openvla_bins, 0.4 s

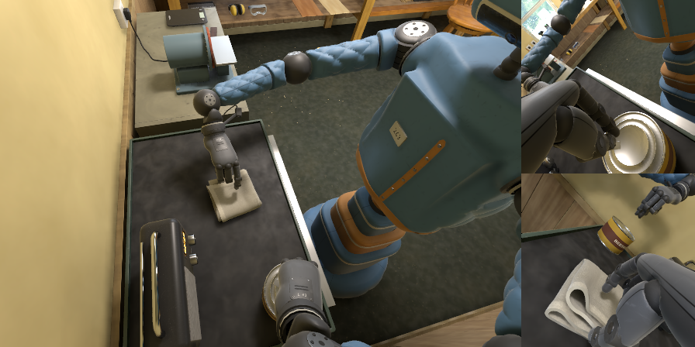R -92 15 731, -3 75 66, 42 61 -68, 33, tips 17 12 124, 27 80 125, 6 44 75, -13 40 67. L 71 222 471, -4 54 84, -10 83 -54, 0, tips 13 -42 122, 24 -50 125, 6 -44 69, -13 -41 61. Camera 670, 4 -54 -84

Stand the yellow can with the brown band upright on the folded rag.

119 103 129 137 127 138 88 128 128 128 128 128 128 128 128 128 128 128 128 128 128 128 128 128 128 0 128 128 128 128 128 128 128 128 128 128 128 128
